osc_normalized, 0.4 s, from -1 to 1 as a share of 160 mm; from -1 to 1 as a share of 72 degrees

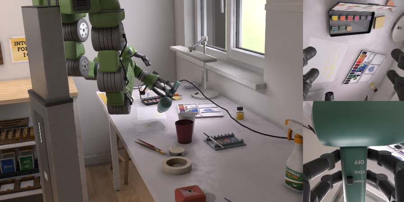R 478 -9 153, 63 -54 -56, 27 82 -50, 29, tips 18 -22 146, 18 23 146, -18 23 146, -18 -22 146. L 517 381 208, 43 -27 -86, 89 -3 45, 109, tips 19 63 147, 18 -62 147, -18 -63 146, -18 63 147. Base. Camera -527 -1574 649, 48 84 -27, 86 -51 -5

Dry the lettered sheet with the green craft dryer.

[0.018, 0.036, -0.003, 0.000, 0.000, 0.000, 0.77, 0.000, 0.000, 0.000, 0.000, 0.000, 0.000, 0.000, 0.000, 0.000, 0.000, 0.000, 0.000, 0.000, 0.000, 0.000, 0.000, 0.000, 0.000, -0.73, 0.000, 0.000, 0.000, 0.000, 0.000, 0.000, 0.000, 0.000, 0.000, 0.000, 0.000, 0.000, 0.000, 0.000, 0.000]
